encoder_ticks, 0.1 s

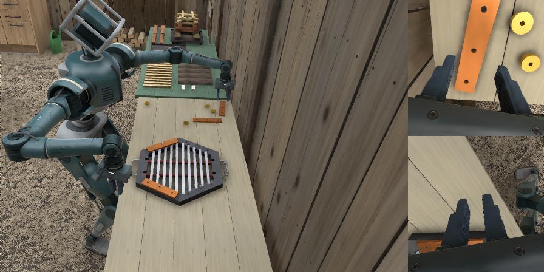R joints 98 88 -94 110 -88 93 -69, 365 -444 140, -1 0 -100, -100 -1 1, 18. L joints 81 53 -84 49 87 -86 -82, 550 500 70, 0 -1 -100, -98 -20 0, 50. Torso joints 375. Base. Camera 851 -1198 1037, -18 79 -59, 96 28 7
3160,3049,973,3298,1044,3108,1269,18,2974,2646,1090,2605,3041,1074,1110,50,375,0,0,2048

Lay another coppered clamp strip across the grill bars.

3160,3048,973,3298,1044,3108,1268,18,2935,2622,1094,2568,3035,1113,1092,50,375,0,0,2048
